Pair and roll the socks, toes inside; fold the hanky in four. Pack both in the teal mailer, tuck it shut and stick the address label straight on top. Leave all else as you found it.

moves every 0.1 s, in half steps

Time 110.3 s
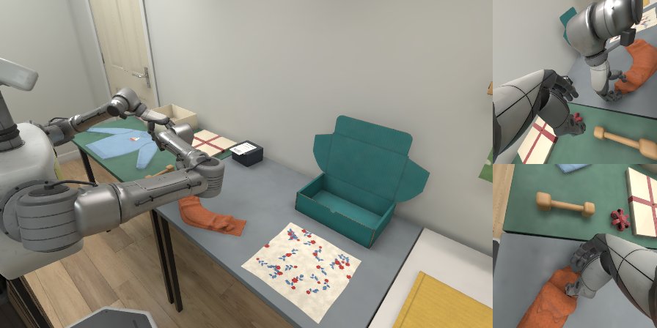C531 R437674498513587453475549584044t514520634i525580635m506581635r489581631e473614420 L413638530517598500402517499056t513486634i524414635m507413635r489413632e300629526

R511500461492500498500t501503500i500495500m500495500r500495500
R509502461502500500500t501503500i500495500m500495500r500495500
R511502461512500503500t501503500i500495500m500495500r500495500
R510504465517500506500t501504500i500495500m500495500r500495500
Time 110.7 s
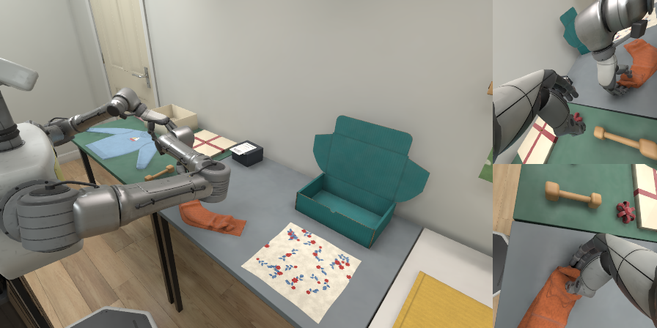C531 R439675490515587452476550583033t514524634i525573635m506574635r489574631e478615414 L413639530518598500402518499056t513486634i524414635m507413635r489413632e300629526

R505502477517500506500i500495500m500495500r500495500
R501502486509500504500t501504500i500495500m500495500r500495500
R500502492496500499500t501504500i500495500m500495500r500495500
R501502494484500496500i500495500m500495500r500495500
